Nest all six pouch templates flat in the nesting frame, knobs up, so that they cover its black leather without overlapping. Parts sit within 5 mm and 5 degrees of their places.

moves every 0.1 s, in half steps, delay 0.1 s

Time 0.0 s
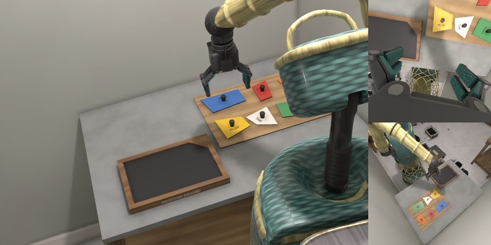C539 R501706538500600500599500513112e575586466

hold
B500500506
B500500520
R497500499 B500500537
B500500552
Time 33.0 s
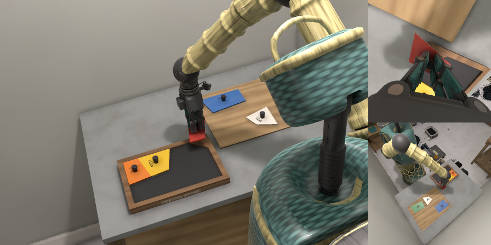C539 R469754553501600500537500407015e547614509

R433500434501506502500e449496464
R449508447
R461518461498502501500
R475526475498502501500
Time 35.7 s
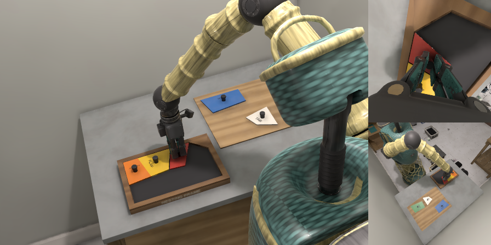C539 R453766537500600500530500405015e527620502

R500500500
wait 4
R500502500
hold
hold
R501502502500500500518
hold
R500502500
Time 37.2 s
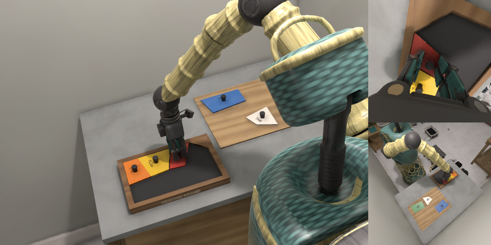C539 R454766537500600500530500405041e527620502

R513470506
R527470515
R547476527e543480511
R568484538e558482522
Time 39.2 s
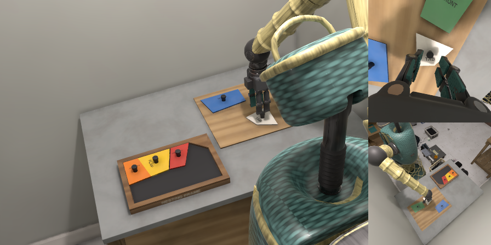C539 R532760580500600499530500405040e588615521

R503512501
hold
hold
hold
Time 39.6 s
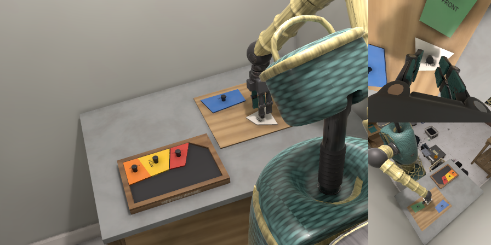C539 R533762581500600500530500405040e588616522

hold
R499510498
R501518497
R502524499
R500524500
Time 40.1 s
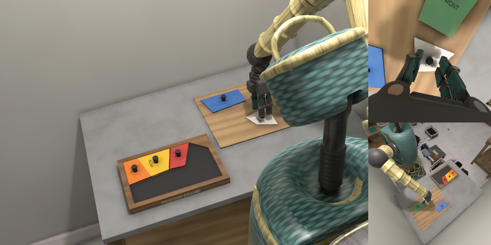C539 R533765580500600500530500405040e587617522

R500520500
R500514500
hold
R500502500
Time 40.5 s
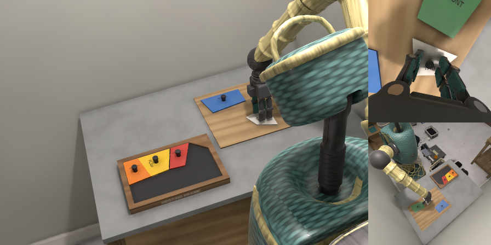C539 R533769581500600500530500405040e585619524

R499500498500500500460
hold
hold
hold
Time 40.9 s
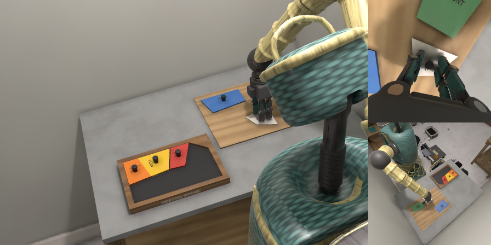C539 R533769580500600500530500405026e585619524

hold
hold
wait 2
R500482500
R500462500e518480485
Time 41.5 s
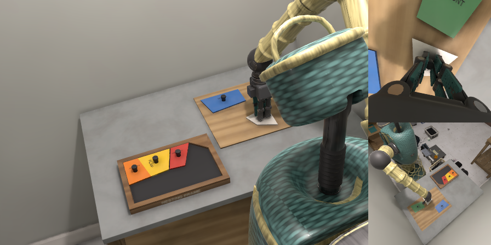C539 R533769580500600499530500405015e585619524

R496446495500494500500e524474478
R490440491500486500500e523472476
R477448485500474500500e519478482
R467460476500460500500e515488490
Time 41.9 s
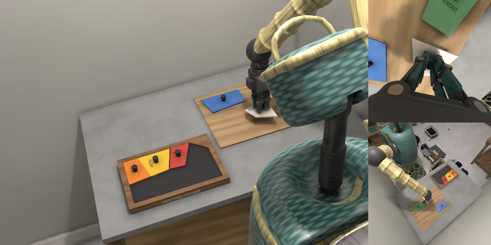C539 R531756579500600500540500408015e590613519

R455480468500444500500e511500500
R446494461500432500500e508510510
R443500458500428500500e504516516
R443500458498426501500e502518516
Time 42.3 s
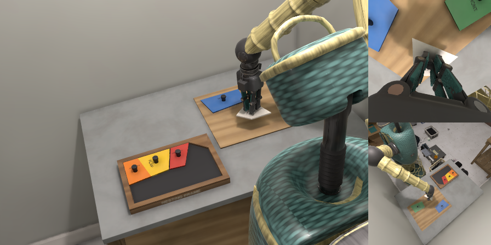C539 R520754571500600500578500437015e591614520

R443498458498426501500e500520517
R443498458500426500500e498522518
R441500459500426500500e495522519
R441500459500426500500e492524518
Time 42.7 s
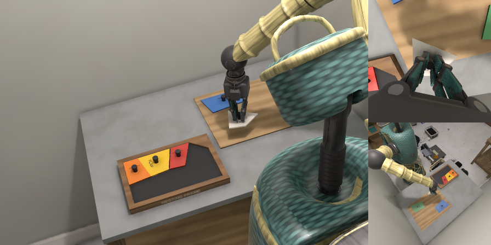C539 R509754563500600500598500481015e591617523

R443500458498428501500e490524519
R443500458498428501500e488526520
R443498458499426503500e484526519
R443500458500426500500e482528520
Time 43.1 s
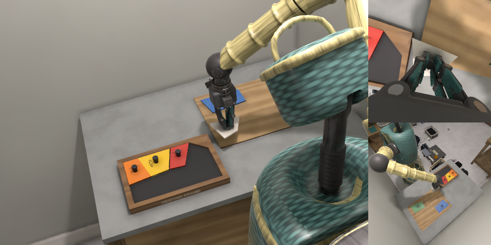C539 R496754554500600500593500536015e588622527

R443500458500426500500
R441502459500426500500
R440500457498428501500e472528517
R443498458498428501500e475532518
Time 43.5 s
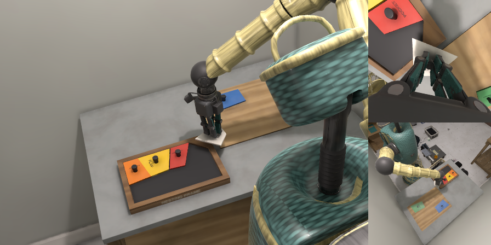C539 R484754545501600500560499580015e583627530

R449500462499434503500e476528516
R455502468501444502500e475524512
R466510473500456500500e477522511
R475518480500466500500e480522510
